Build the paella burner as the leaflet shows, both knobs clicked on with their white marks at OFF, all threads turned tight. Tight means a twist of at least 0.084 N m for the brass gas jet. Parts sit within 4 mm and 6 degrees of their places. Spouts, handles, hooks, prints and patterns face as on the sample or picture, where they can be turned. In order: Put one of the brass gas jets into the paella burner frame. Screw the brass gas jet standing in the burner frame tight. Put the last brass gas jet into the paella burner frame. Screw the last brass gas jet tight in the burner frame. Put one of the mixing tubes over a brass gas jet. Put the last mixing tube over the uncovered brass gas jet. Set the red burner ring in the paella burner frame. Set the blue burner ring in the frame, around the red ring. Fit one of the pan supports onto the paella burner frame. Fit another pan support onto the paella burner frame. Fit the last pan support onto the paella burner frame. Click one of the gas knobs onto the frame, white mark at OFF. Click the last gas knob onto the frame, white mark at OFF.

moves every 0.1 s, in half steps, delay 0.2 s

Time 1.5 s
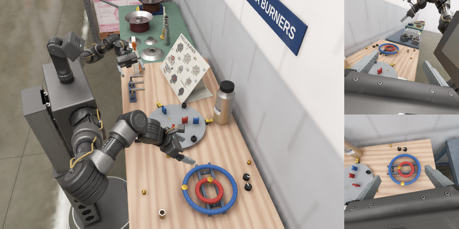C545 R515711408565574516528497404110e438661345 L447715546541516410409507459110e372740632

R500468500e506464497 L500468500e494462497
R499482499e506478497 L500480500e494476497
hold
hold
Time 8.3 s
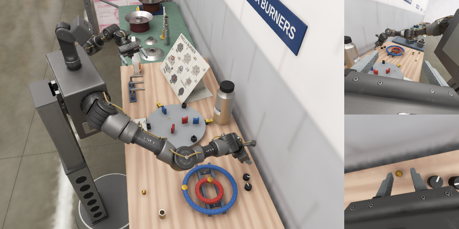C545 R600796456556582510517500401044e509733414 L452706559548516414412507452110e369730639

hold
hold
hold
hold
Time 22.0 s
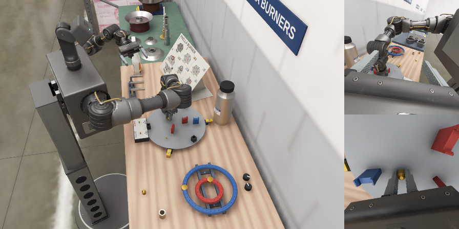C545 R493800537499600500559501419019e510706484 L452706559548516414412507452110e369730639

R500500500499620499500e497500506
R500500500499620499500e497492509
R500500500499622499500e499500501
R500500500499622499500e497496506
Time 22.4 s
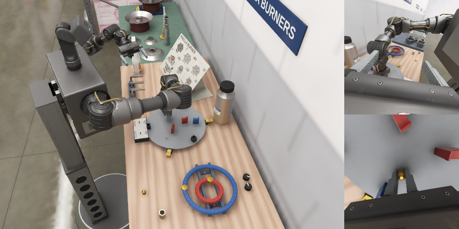C545 R494800537500600501482501402019e510706484 L452706559548516414412507452110e369730639

R500500500500620500500e497502506
R500500500500620500500e499494504
R500500500500620500500
R500500500500620500500e499498504
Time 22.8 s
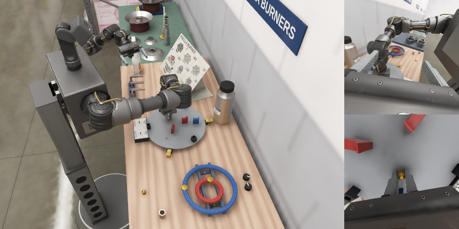C545 R494800537501600500415501447019e510706484 L452706559548516414412507452110e369730639

R500500500500620500500
R500500500500620500500e499510499
R500500500500620500500e500504497
R500500500500620500500
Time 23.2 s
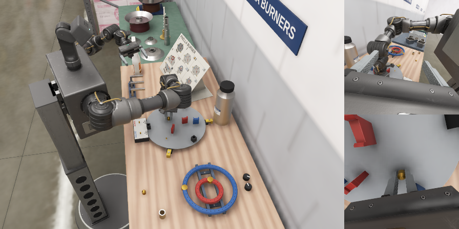C545 R493800537501600500403501524019e510706484 L452706559548516414412507452110e369730639

R500500500500596500500
R500500500500552500500
R500500500500518500500
hold
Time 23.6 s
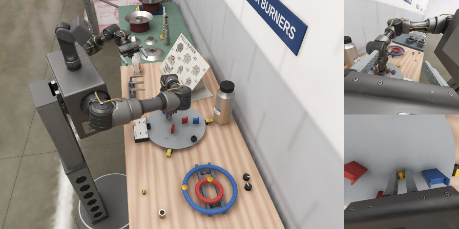C545 R493800537500600499447501585019e509709484 L452706559548516414412507452110e369730639

hold
R500500500500500500510
R500500500500500500508
hold
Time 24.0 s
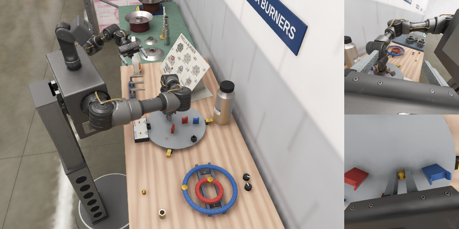C545 R493800537500600499454501589019e509710484 L452706559548516414412507452110e369730639

hold
R500500500500492500500e500492503
R500500500500454500500e502480504
R500500500500410500500
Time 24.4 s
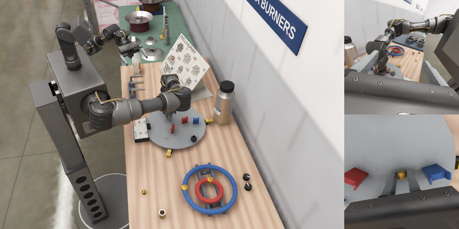C545 R494800537500600499454501589027e509710484 L452706559548516414412507452110e369730639

R500500500500384500500
R499500499500378500500
R500500500500378500500e498470514
R500498500500378500500
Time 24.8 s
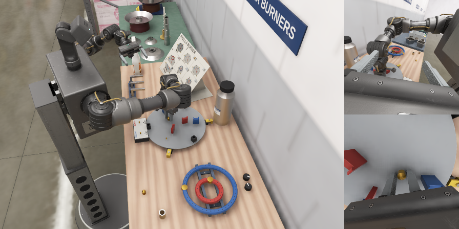C545 R493800537501600500418501557027e509706485 L452706559548516414412507452110e369730639

R500498500499376501500
R499500499499376501500e495464514
R500500500500378500500
R500500500500378500500
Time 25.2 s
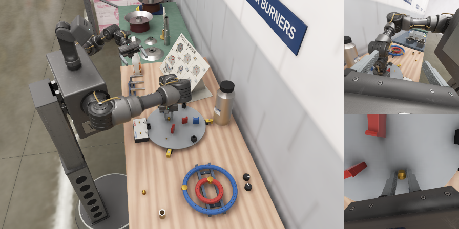C545 R493800537500600500403500478027e509700487 L452706559548516414412507452110e369730639

R500498500500378500500
R500498500500378500500e489466517
R500500500500378500500e492476514
R500500500500378500500e495486509
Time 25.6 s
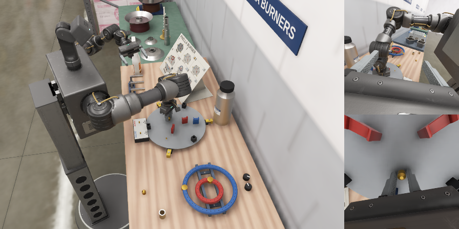C545 R493800537500600500450500413027e508694490 L452706559548516414412507452110e369730639

R500500500500378500500e501500501
R501500499500376500500e501498501
R500500497500376500500e501500499
R500498500500378500500e500500500 Le500502500
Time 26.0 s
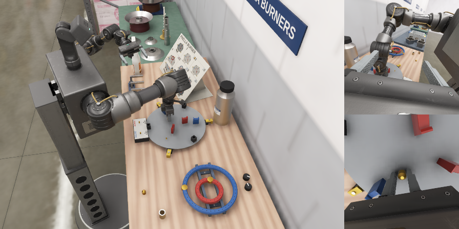C545 R493800537500600500530500405027e507690492 L452706559548516414412507452110e369730639

R500500500500380500500e499498501
R500500500500378500500e501500501
R500500500500378500500e500498503
R500500500500378500500e501500501
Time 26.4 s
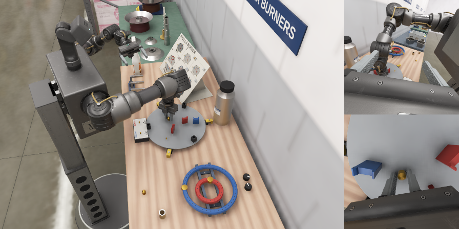C545 R493800537500600500591500458027e507690492 L452706559548516414412507452110e369730639

R500500500500378500500e501504499
R499500499500378500500e501502499
R499498499500378500500e500502500 Le500502500
R501498499499378499500e501502501
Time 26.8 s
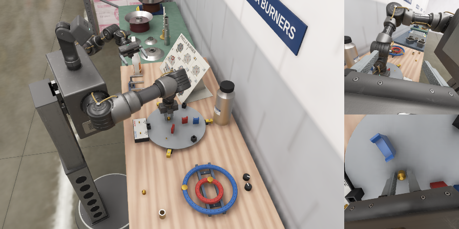C545 R493800537500600500592500538027e507690492 L452706559548516414412507452110e369730639

R500500500499378499500
R500500500499378501500e492486512
R500500500499376501500
R500500500500386500500
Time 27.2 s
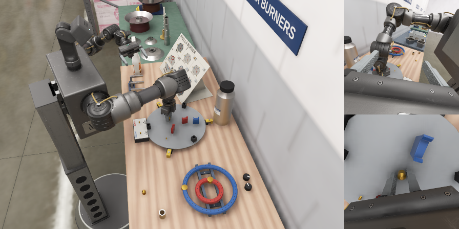C545 R493800537501600500535500594027e506690492 L452706559548516414412507452110e370730639

R500500500500422500500
hold
hold
hold
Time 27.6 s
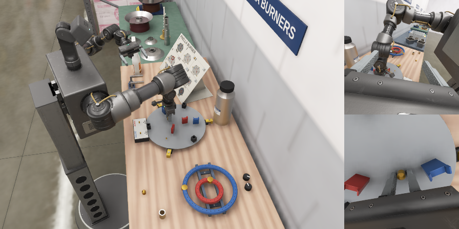C545 R494800537501600500464501593027e504686495 L452706559548516414412507452110e370730639

R501500499500500500474
hold
hold
hold
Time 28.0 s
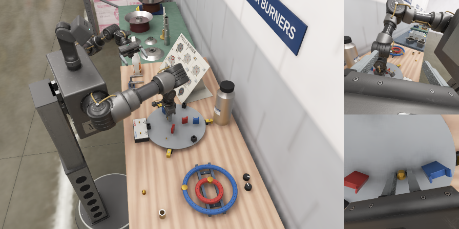C545 R494800537500600499461501592022e504686496 L452706559548516414412507452110e370730639

R499500501500508500500
R499500501500546500500
R499500501500588500500
R499500501501616499500
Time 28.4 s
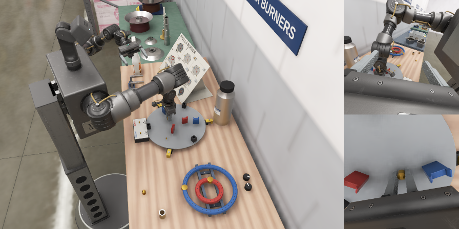C545 R494800537500600499462501593018e504686495 L452706559548516414412507452110e370730639

R499500501501624499500
R499500501501624499500
R499500501501622499500
R499500501501622499500
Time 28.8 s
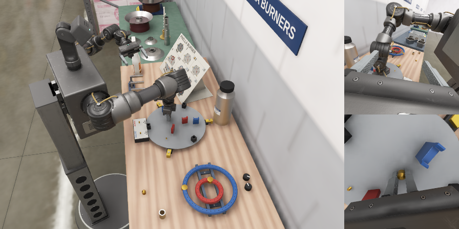C545 R494800537500600499529501596018e507691492 L452706559548516414412507452110e370730639

R499500501501624499500
R499500501501622499500
R499500501501624499500
R499500501501622499500e504526487
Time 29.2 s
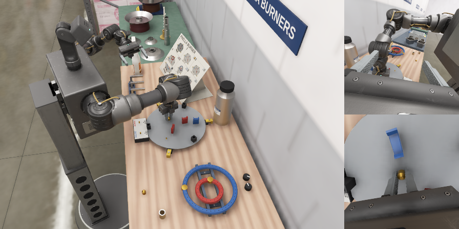C545 R494800537500600499590501544018e509698488 L452706559548516414412507452110e370730639

R499500501501622499500
R499500501500624497500
R500500503500624497500
R501500501500622497500e499512499
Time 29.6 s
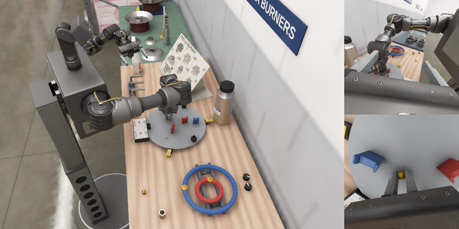C545 R493800537499600500593501464018e510703485 L452706559548516414412507452110e370730639

R501500501500622497500
R501500501499622499500e499494504
R500500500499622499500e499494504
R500500500499622499500e497490509
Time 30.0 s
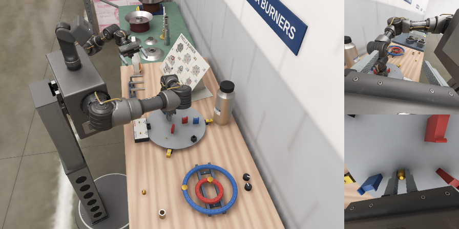C545 R493801537500600500536500407018e510707484 L452706559548516414412507452110e370730639

R500500500499624499500e497498506
R500500500499622499500e497498506
R500500500499622499500e497502503
R500500500499622499500e497500503
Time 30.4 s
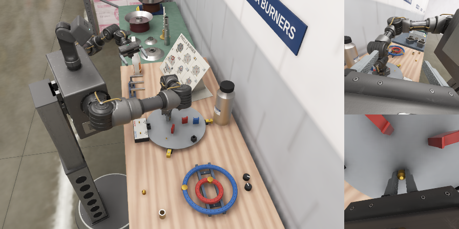C545 R493801537500600501456501410018e510706484 L452706559548516414412507452110e370730639

R500500500500624500500e497502506
R500500500500622500500e499498504
R500500500500622500500e499502501
R500500500500622500500e500496500
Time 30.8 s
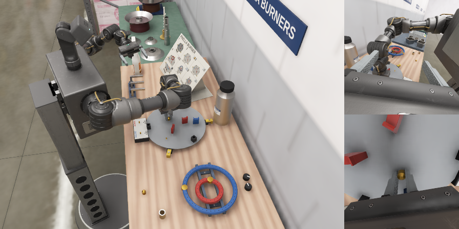C545 R493801537501600500404501472018e510707484 L452706559548516414412507452110e370730638

R500500500500624500500
R500500500500622500500
R500500500500614500500e498524493
R500500500500576500500
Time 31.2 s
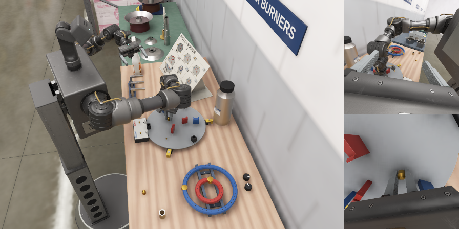C545 R494801537501600500414501552018e509707485 L452706559548516414412507452110e370730639

R500500500500534500500
R500500500500508500500
hold
hold
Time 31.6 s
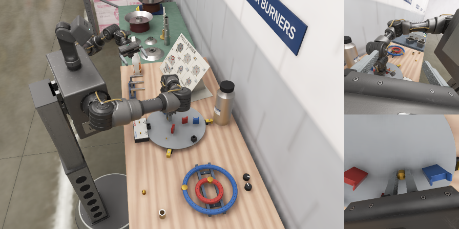C545 R494801537500600499453501588018e509710484 L452706559548516414412507452110e370730639

R499500501500500500510
R499500501500500500508
hold
hold
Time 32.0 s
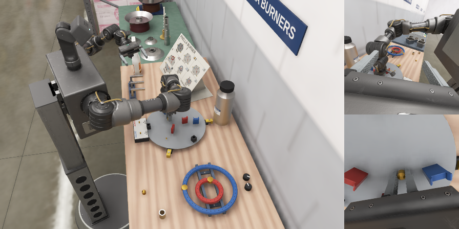C545 R494801537500600499454501589020e509710484 L452706559548516414412507452110e370730639

R500500497500474500500
R500500497500432500500
R501500499500396500500
R500500500500380500500e500470511
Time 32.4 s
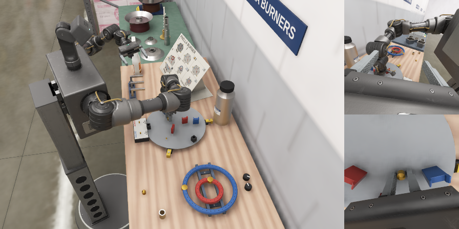C545 R493801537500600499444501583026e509710484 L452706559548516414412507452110e370730639

R500500500500378500500
R500498500500378500500
R500498500499378501500e498468514
R497498500499378501500
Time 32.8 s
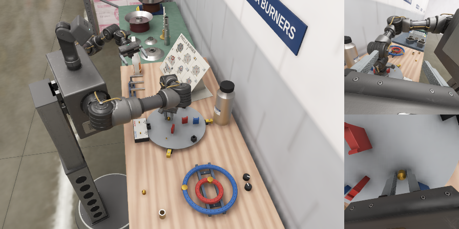C545 R494801537501600500402501518026e509705485 L452706559548516414412507452110e370730638

R500500500500378500500
R500500500500378500500e495470514
R500500500500380500500
R500498500500378500500e492466517
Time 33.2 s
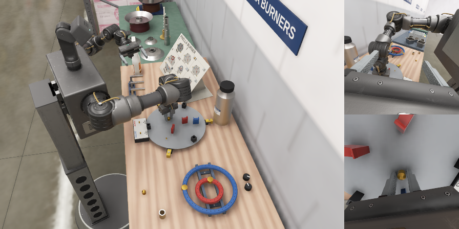C545 R494801537501600500420500440026e509699488 L452706559548516414412507452110e370730639

R499500499500378500500
R500498500500378500500
R499500499499378501500e493482513
R500498500500378500500e497488506
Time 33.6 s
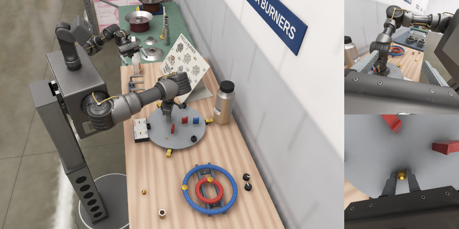C545 R493801537501600500489500401026e507693491 L452706559548516414412507452110e370730639

R500500500500378500500e500498503
R500500500500378500500e501504499
R500500500500378500500e501504499
R501500499500376500500e501500499
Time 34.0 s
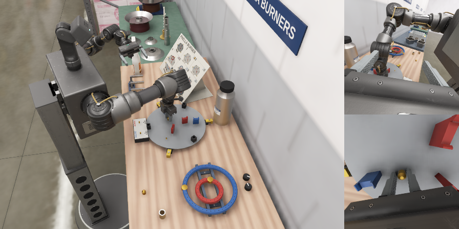C545 R493801537500600500566500425026e506691492 L452706559548516414412507452110e370730639

R500500500500378500500e501500499 Le500502500
R500500500500378500500e500498503
R500500500500378500500e501500501
R500500500500376500500e500498503
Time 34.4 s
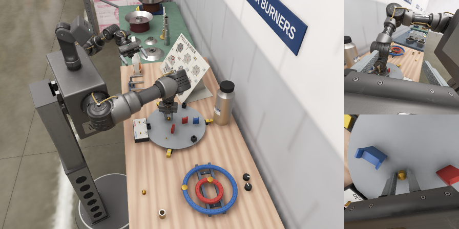C545 R493801537500600500600500497026e507691492 L452706559548516414412507452110e370731639

R499500499499378501500e500500503
R500498500500378500500e501498501
R501500499500378500500e499496501
R500500500500378500500
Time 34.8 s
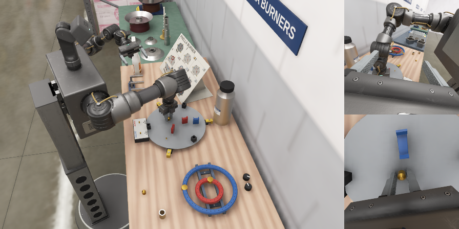C545 R493801537500600500570500572026e506690492 L452706559548516414412507452110e370730638

R500500500499378499500
R500498500499378499500
R500498500500402500500
R499500499499446501500
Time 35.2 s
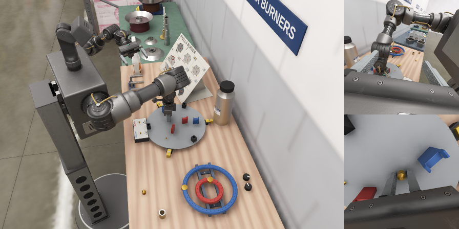C545 R494801537501600500494500600026e505688494 L452706559548516414412507452110e370731639

hold
hold
hold
R500500500500500500474
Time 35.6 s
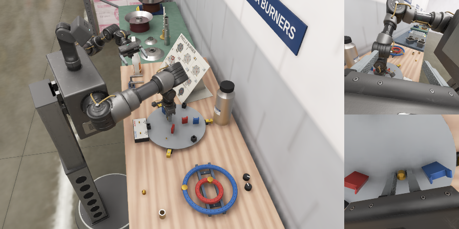C545 R493801537500600499461501592026e503685496 L452706559548516414412507452110e370731639

hold
hold
hold
hold
hold
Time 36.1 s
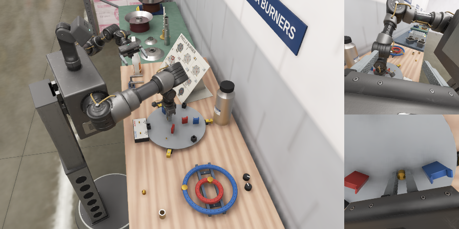C545 R494801537500600499461501592019e503685496 L452706559548516414412507452110e370731639

R499500501500508500500
R499500501500546500500
R499500501503588500500
R499500501503614500500
R499500501501624499500
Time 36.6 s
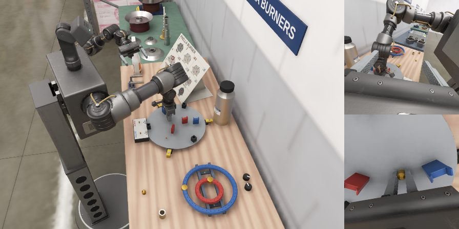C545 R494801537500600499471501596018e504686496 L452706559548516414412507452110e370731639

R499500501501622499500
R499500501501622499500
R499500501501622499500
R499500501501624499500
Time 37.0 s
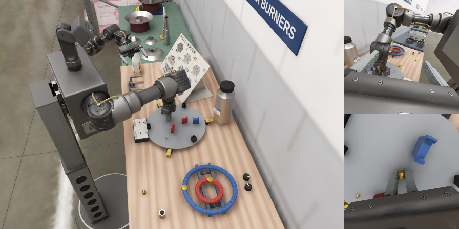C545 R494801537500600499548501588018e507692492 L452706559548516414412507452110e370731639

R499500501501624499500
R499500501501624499500
R499500501500624497500e503526489
R499500501500622497500
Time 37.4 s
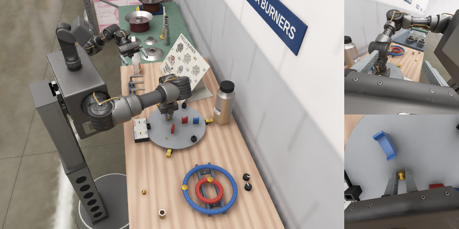C545 R493801537499600499597501524018e509698488 L452706559548516414412507452110e370731639

R499500501500624497500
R499500501500622497500
R500500500500624497500e498526496
R500500500500624497500e499506501
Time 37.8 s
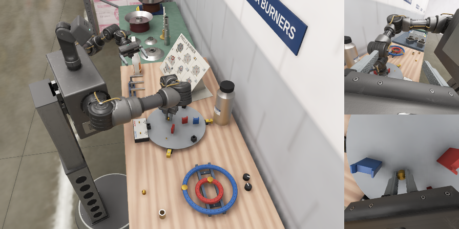C545 R493801537499600500584501445018e510704485 L452706559548516414412507453110e370730638

R500500500499624499500
R500500500499622499500e497498506
R500500500499622499500e497498506
R500500500499622499500e497496506
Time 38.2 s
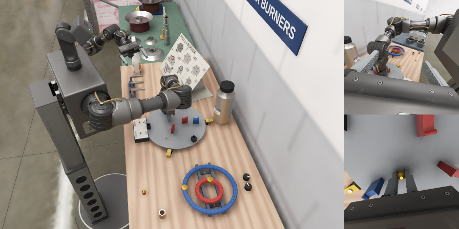C545 R493801537500600501516501401018e510707484 L452706559548516414412507452110e370730638

R500500500499622499500e497504503
R500500500497624500500e496500507
R500500500499624501500e499492504
R500500500500624500500e499496504
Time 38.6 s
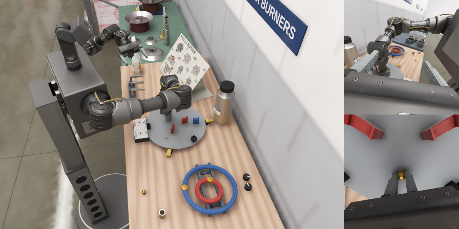C545 R493801537501600501439501421018e510707484 L452706559548516414412507452110e370730638

R500500500500622500500e499498504
R500500500500622500500e499502501
R500500500500624500500e499506499
R500500500500622500500e500504497
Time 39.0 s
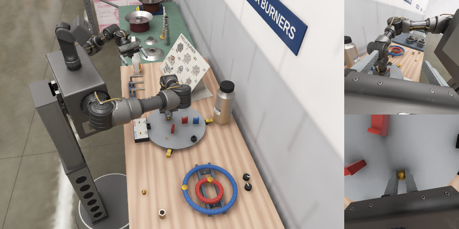C545 R493801537501600500400501492018e509707484 L452706559548516414412507452110e370730638

R500500500501624501500
R500500500501616501500e501514493
R500500500500578500500
hold
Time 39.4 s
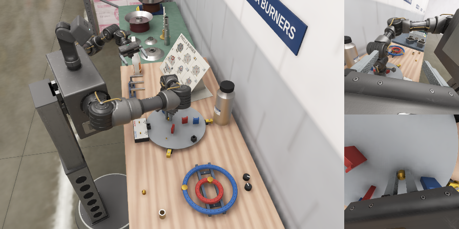C545 R494801537501600499427501568018e509708484 L452706559548516414412507452110e370730638

hold
hold
R499500501500500500510
R500500500501500501508
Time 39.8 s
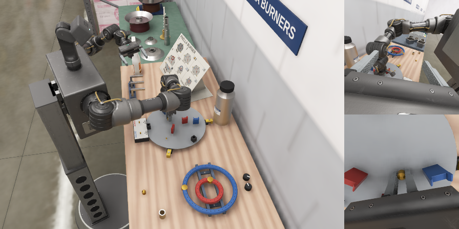C545 R494801537500600499453501589018e509709484 L452706559548516414412507452110e370730638

hold
hold
R497500500500492500500
R499500499500456500500
R500500500500416500500
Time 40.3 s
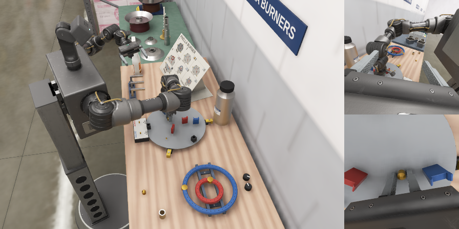C545 R494801537500600500454500589026e509710484 L452706559548516414412507452110e370730638

R500500500500390500500
R500498500500382500500e499470513
R500498500500382500500
R500498500500382500500
